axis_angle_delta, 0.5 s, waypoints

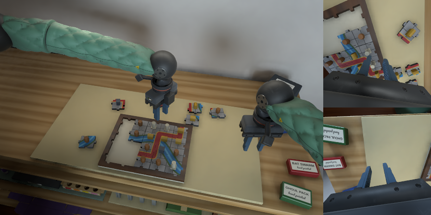R 616 -472 95, 0 0 -100, -26 96 0, 34. L 686 -155 81, -1 0 -100, 89 -45 -1, 34. Camera 77 -316 733, 69 18 -70, 27 -96 2

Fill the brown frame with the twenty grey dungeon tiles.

right position: -0.1 0.1 0.1; rotation: -0.16 -0.92 0.36 0.1
left position: 10.9 -9.1 -0.3; rotation: -0.01 -0.01 -1.00 43.4; gripper: 3.4
